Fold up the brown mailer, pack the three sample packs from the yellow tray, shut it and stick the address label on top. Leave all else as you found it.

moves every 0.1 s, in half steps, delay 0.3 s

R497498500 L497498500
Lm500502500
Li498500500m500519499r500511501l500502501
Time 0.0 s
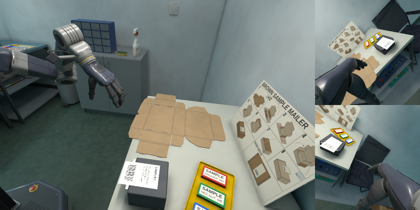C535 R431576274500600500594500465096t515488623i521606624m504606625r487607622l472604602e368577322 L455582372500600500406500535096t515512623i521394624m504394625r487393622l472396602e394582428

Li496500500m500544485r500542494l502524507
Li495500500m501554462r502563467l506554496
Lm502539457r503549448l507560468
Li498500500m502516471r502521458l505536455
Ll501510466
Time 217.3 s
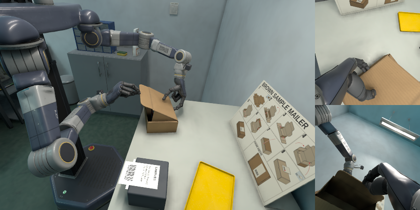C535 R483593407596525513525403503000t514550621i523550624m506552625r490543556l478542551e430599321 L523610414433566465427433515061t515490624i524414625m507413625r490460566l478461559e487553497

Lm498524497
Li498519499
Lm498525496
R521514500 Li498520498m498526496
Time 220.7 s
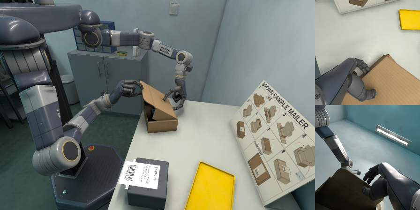C535 R486589407599512512512401502015t515532624i524562625m506562625r490540566l479539560e432599323 L524611415431565467428432516058t515490624i523417625m507417625r490460566l478461559e488552496

R507504502500500494500
R506504500 Lt500498500
hold
R500500500
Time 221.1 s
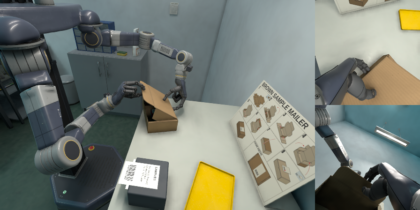C535 R488590408599508513508400501015t515532624i524562625m506562625r490540566l479539560e433600324 L524611415431565467428432516058t515490625i523417625m507417625r490460566l478461559e488552496

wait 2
Rt500503500i500497500m500496500 Lt500499499
Rt500504500i500496500m500495500
Ri500496500m500495500
Rt500503500i500496500m500495500 Lt500499500
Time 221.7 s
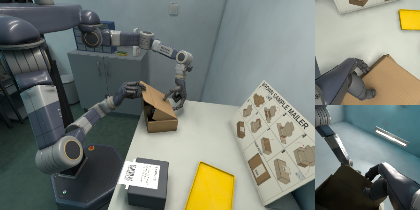C535 R489591408599507513507400501015t515532624i524562625m506562625r490540566l479539560e433600324 L524611415431565467428432516057t515489625i523417625m507417625r490460566l478461559e488552496

Rt500503500i500496500m500497499
Rt500503500i500496500m500500499
Rt500503500i500495500
Rt500499500i499500500m500499500
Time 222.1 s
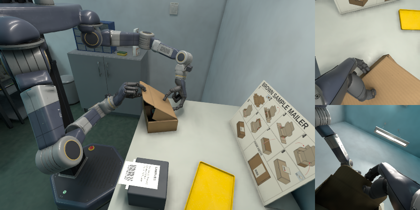C535 R489591408599507513507400501005t515536624i524557625m506556626r490540566l479539560e433600324 L523611415431565467428432516057t515489624i523417625m507417625r490460566l478461559e488552496

Rt502515494i497492496m500492496r500500498l500500499
Rt504531484i496484492m499484492r500500497l501500497
Rt506540475i495479489m498480488r500500497
Rt506538477r500500497l501501497
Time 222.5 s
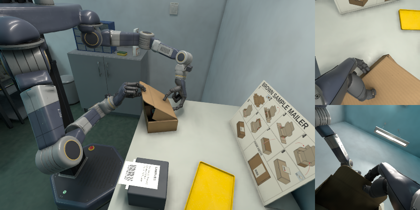C535 R489591408599507513507400501003t515538624i524555626m506556625r490540566l479539560e433600324 L523611415431565467428432516057t515489624i523417625m507417625r490460566l478461559e488552496

R497498500500500497500r500500497 Lt499500500
Rr500500497l500500498
Rr500500497l500500498
R497498500500500497500
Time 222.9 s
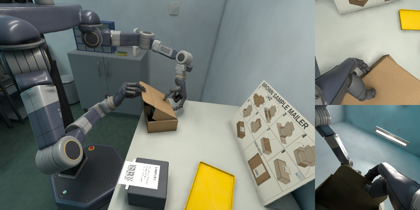C535 R489591408599508513508400501000t516541623i525553625m507554624r490540562l479540556e433600324 L524611415431565467428432516057t515489624i523417625m507417625r490460566l478461559e488552496

R497506503503500485500r500501497l500501498 L497498500498500501500
R495514504504498471500 L497498500500498503500t500501500
R497520505504496465500 L497500500501498504500
R498522504505498462500r500501499l500501498
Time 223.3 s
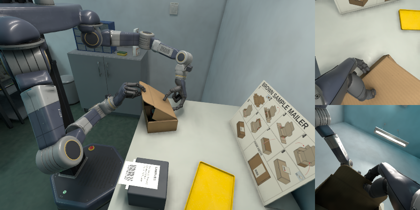C535 R489591408599505513505400501000t516541623i525553625m507554624r490540559l479540554e433600324 L524611415431565467428432516057t515489624i523417625m507417625r490460566l478461559e488552496

R500524503505500462500e491530539 L497498500500500503500
R501526502504500465500e478534539 Lm499500500
R500518500503500479500r499501499e484522527 L494500500498500501500m499501500
Re496508511 Lm499502500
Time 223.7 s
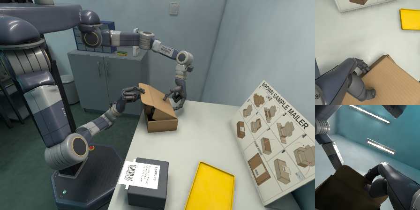C535 R488594409597478514478402497000t515542622i525554625m507554624r490541557l478541551e435603330 L524611415430563467430430515058t515490624i523417625m507416625r490460566l478461559e488553495

R503502500499500498500
Li501501501m500503500
Li501502501
R506504500e493506504 L492500499500502503500m500504500
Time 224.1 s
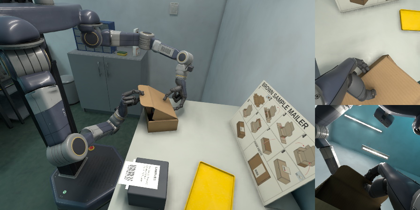C535 R488597409593466513466406495000t515542622i525554625m507554624r490542556l478542551e432607335 L524611415430563466430430515059t515490624i523416625m506415625r490460566l478461559e488553495

R508510501e485510507 Li500502500
R511512501498500504500e484510506 L490500498
R513514500498500507500t506535479i494478489m498480488r500501500e484508503 Lm499505500
R512516498498502510500 Lm499506500
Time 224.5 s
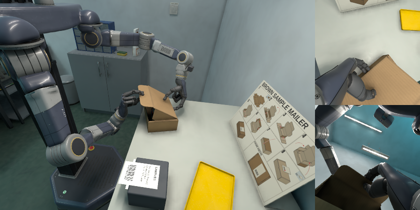C535 R488597409593465514466406495000t515542622i525554625m507554624r490542556l478542551e431608335 L524611415430563466430430515059t515490624i524416626m507415625r490460566l478461559e488553495

R512516498498502510500t506533480i494477488m498479487 Li499504500m499508500
R513510500499500508500 Li499505500
Lm499509499
R514506498498502504500 Li500506499m499510499
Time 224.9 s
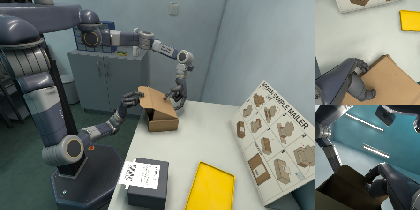C535 R488600409594469514470405495000t515544622i523555625m506556625r490543556l478542551e427610336 L524610415431563466429431515061t515490624i524415626m506413625r490460566l478461559e488553495

Li500507499m499511499
R513504500498502501500t506534478i495478489m498479488
R517502501499502493500 Lm500512499
R518500503500502482500 Li500507500
R520500504502502475500 Lm500513499
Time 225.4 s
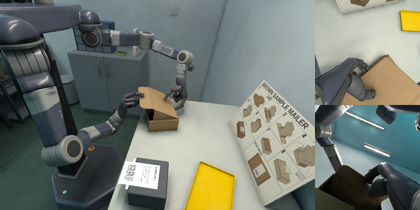C535 R488600409595471515471404495000t515544622i524555625m506556624r490543556l478542551e427610335 L524610415431564466429431515060t515490624i524415625m506414625r490460566l478461559e488553495

R521500503504502473500 Li499508500m499513499
R516500500503502482500 Lm499514499
R510500499
hold
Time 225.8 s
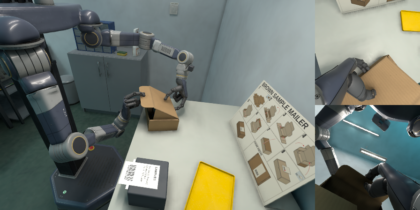C535 R490599410589456514456410493000t515545621i523556625m507556625r490543556l478542551e430611340 L525611415431564466429431515060t515490624i524416625m507414625r490460566l478461559e488553495

L483500496m499514498
hold
R509500498498500504500 Li500507500
R504494499497502515500 L485500497500502503500
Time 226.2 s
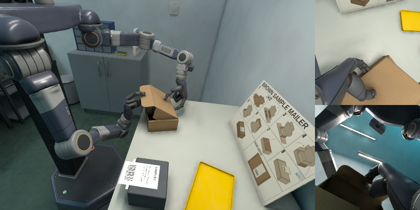C535 R490599410586450513451413492000t515545621i523555625m507556625r490543556l478542551e432611344 L525611415431564466429431515059t515490624i524417625m506415626r490460566l478461559e488553495

R502486499497502524500 L486500502500502500500t500499500m500515498
R497482500495502528500 L487500503
R497482500496502529500 L488500502500500500500i499505500
R496484498496502529500e478492468 L493500501
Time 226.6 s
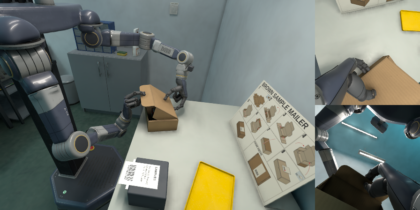C535 R490598410589456513456410493000t515545621i523555625m507556625r490543556l478542551e431611342 L524611415431564466429431515058t515491624i524418625m506416626r490460566l478461559e488553495

R494484500496502527500e481492471 L494500502502502499500i500502500m500510497
R497490500496502517500e490494482 L494500502i500500501m500507498
R499496498498500507500 Li500496500m500504499
Li500495499m500502499
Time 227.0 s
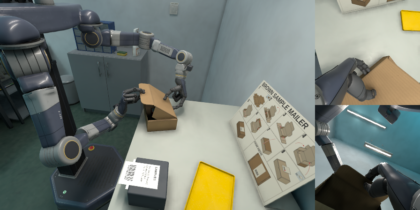C535 R489595410596476513476403497000t515544622i523555625m507556625r490543556l478542551e426609334 L524611416432565466428432515052t515490624i523422625m506423625r490460566l478461559e487552497

Li500496499m500501500
R500500500t504527486i497484493m498484491 Lm500499500
Rt501510496i499494498m499494497 Lm500498500
Rt500499500i500501500m501500500 Lm500496500
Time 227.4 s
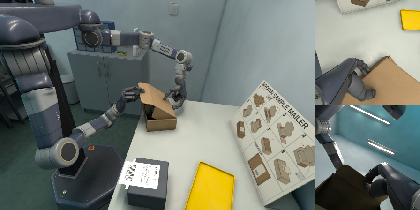C535 R488595410597481513481402498000t515544622i523555625m507555625r490543556l478542551e425609332 L524611416432565467428432515053t515489624i523418625m506424624r490460566l478461559e487552497

Rt500498500i500502500m501502500 Lm500495501
Rt500497500i500503500m500503500 L497500500499500498500t500501500m500495501
Rt500496500i500503500m500503500
Rt500493501i500504500m500504500r500498503l500499504
Rt500493502r500499503l500499503
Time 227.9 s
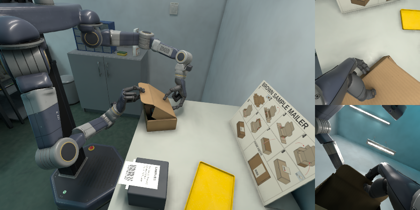C535 R488595410597481513481402498001t515542622i523558626m507558625r490543556l478542551e425609332 L524611416432565467428432515056t515489624i523417625m506419625r490460566l478461559e487552497

R497498500501500502500m499502500r500498506l501498506
R496494498499500514500t500497501m499500500r500500504l500499503
R494490500496500527500r500500504l500500503
R492488499496500532500t500499500r500500502l500500502
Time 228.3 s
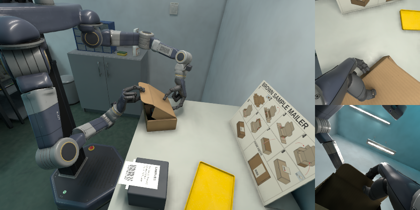C535 R489595410597481513481402498013t515534624i523562626m507562625r490542559l478540554e425609332 L524611416432565467428433515057t515489624i523417625m506417625r490460566l478461559e487552497

R492490499494500534500r500500502l501499502
R493490498494500534500l501500501
R492490499496500532500r500499501l501500501e481496484
R492490499496500532500r500499501e479500491
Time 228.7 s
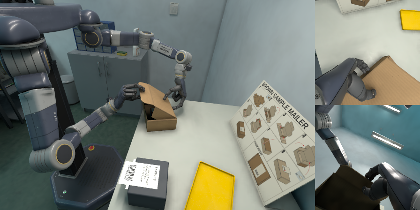C535 R488594410599501513501400500015t515532624i523562626m506562625r490541564l478539558e423607328 L524611416432565467428433515057t515489624i523417625m506417625r490460566l478461559e487552497

R494490500496500535500 Lt499500501
R493490501496500535500r500500501
R492490499496500532500
R494490500496498532500
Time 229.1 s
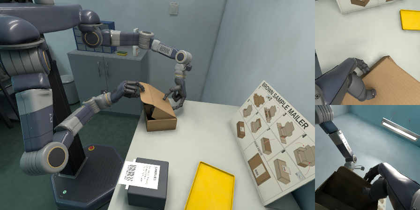C535 R487593410595527512527404504015t515532624i523562626m506562625r490540565l479539559e420606325 L524611416432565467428433515057t515489624i523417625m506417625r490460566l478461559e487552497

R496490498496500529500
R494494500497500518500
Lt499500499
hold
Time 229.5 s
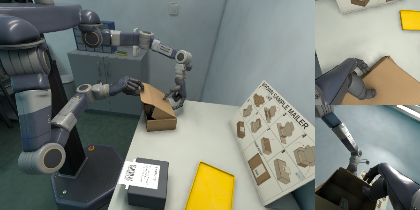C535 R486592410585551512551414507015t515532624i523562626m506562625r490540566l479539559e417607326 L524611416432565467428432515057t515489625i523417625m506417625r490460566l478461559e487552497

R497498500500500500500
hold
R498500501
R497500500
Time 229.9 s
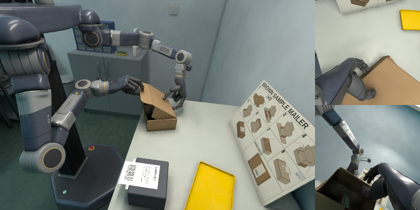C535 R485592410582556511555417508015t515532624i523562626m506562625r490540566l479539559e416609327 L524611416432565467428432515057t515490624i523417625m506417625r490460566l478461559e487552497

R492494499500496506500
R484490500499494514500
R487494500
R493498501
hold
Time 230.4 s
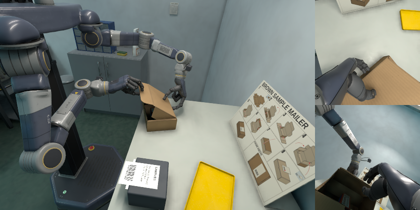C535 R484591410581557512557418509015t515532624i523562626m506562625r490540566l479539559e416608327 L524611416432565467428433515057t515490624i523417625m506417625r490460566l478461559e487552497

Lt500499500
Rt500503500i500495500m500496500
Rt500504500i500494500m500495500
Rt500504500i500494500m500495500
Rt500504500i500494499m500495500
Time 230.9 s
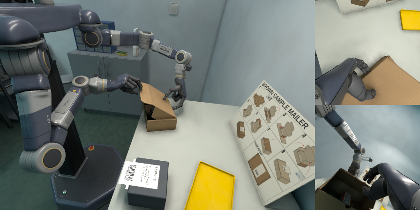C535 R483591410578561513560421510015t515532624i523562626m506562625r490540566l479539559e416609328 L524611416432565467428433515057t515490624i523417625m506417625r490460566l478461559e487552497

Rt500504500i500494499m500495500
Rt500504500i500499500m500495500
Rt500504500i500501500m500496500
Rt500504500m500500499
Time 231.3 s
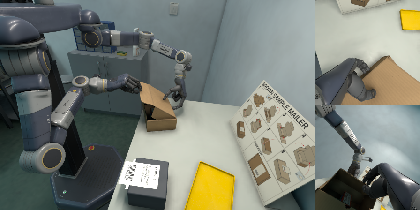C535 R483591410578561513560421510003t515537624i524555626m506556625r490540566l479539559e416609328 L524611416432565467428433515057t515489624i523417625m506417625r490460566l478461559e487552497

Rt501506498i499495499m500496498r500500499
Rr500500498l500500499
Rt501505498i499494499m500494498l500500498
Rr500500498
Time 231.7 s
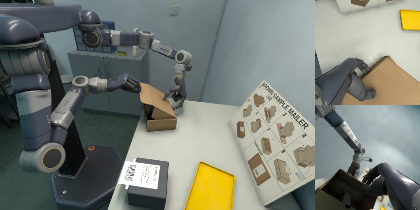C535 R483591410578561513560421510000t515541625i524555626m506554626r490540566l479539559e416609328 L524611416432565467428433515057t515489624i523417625m506417625r490460566l478461559e487552497

Rt500505498
R500500500
hold
R500502500t501506498
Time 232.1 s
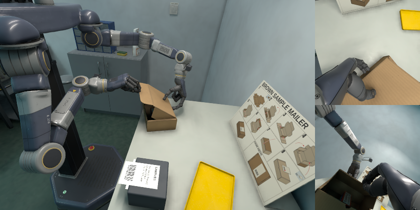C535 R483591410578561513560421510000t515542624i523551626m507551625r490540564l479539558e416609328 L524611416432565467428433515057t515489624i523417625m506417625r490460566l478461559e487552497

hold
hold
hold
R503504500 L494498502500500506500
R506508500 L490496506499500511500
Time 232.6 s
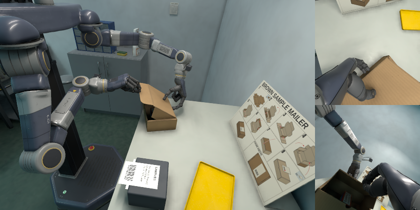C535 R483591410578561513560421510000t515542624i523551626m507551625r490540563l479539557e416609328 L524611416432565467428433515057t515489624i523417625m506417625r490460566l478461559e487552497

R506510500500500497500 L490496506499502514500
R506512500500500494500e495498494 L488496505497504515500t500501500
R508516501500500494500e496496493 L486500502497506518500
R508516501500500494500 L484500500497506518500i500504500m499506500
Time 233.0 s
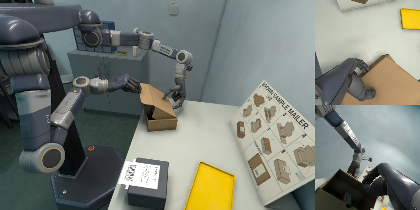C535 R483592410578561513560421510000t515541624i523551625m507551625r490540563l479539557e416609327 L523610417429562466431429515059t515489624i523416625m507415625r490460566l478461559e487553497

R506512500i500499499 L483502499m499508500
L483502499501504507500i500506500m499510500
Li500506500m499510500
Li500506501m499510500
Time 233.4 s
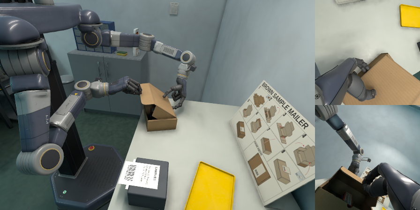C535 R484594410581557514557418510000t515541624i523549625m507551625r490540563l479539557e416607325 L523609418423554467439423518062t515490624i524413625m507411625r490460566l478461559e488555494

Lm499511500
Li499506501m499511500
hold
Li500504500m500510499
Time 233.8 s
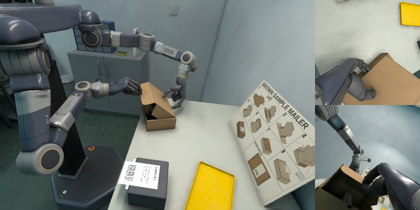C535 R484594410581557514557418510000t515540624i523550625m507551625r490540563l479539557e416607325 L522610418422553467440423518060t515490624i524416626m506414625r490460566l478461559e488555494

hold
Li500503499
Lm500509498
hold
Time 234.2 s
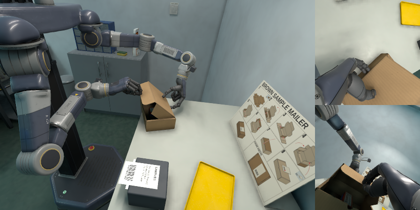C535 R484594410581557514557418510000t515540624i523550625m507551625r490540563l479539557e416607325 L522610418422553468440422518057t515490624i524418626m506417626r490460566l478461559e488555494

R502508499499500496500 L490498498499498498500i500502499
R499522498502498490500 L487498500499494493500i500501499
R499532498502496487500 L484500503502494490500
R500534500503498485500 L484500503502494490500i500499500
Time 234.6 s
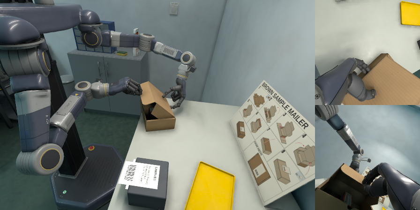C535 R484594410581557514556418510000t515540624i523550625m507551625r490540563l479539557e416607325 L522610418422553467440422518056t515490624i524419625m506418625r490460566l478461559e488555494

R503532500501498483500 L488500502501494492500i500498501m500506499
R505532503503498485500t501508497i499497499m499496498r500500499l500501499 L493500501500498494500
R510532502504500486500t501509497i499496499 L494502500502500496500i500498500m500505499
R514528504502500487500t501510496m499495498 L494502500502498496500i500499500m500504499
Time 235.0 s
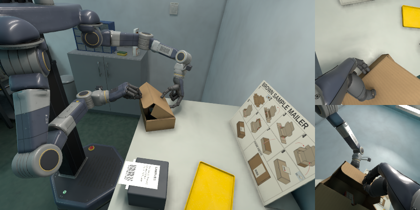C535 R484600410586548516547412509000t515541624i523550625m507551625r490540563l479539557e417604321 L520610418428559464433427514055t515490624i524419625m506419625r490460566l478461559e486554499

R513520502t501511496i499495498r500501499 Lm500502500
R507512502500500497500t501512496i499495498m500495498l501500499 L494500500
R503504500t502513495m500494497 Lm500500501
Rt502514495i498494498r500500499
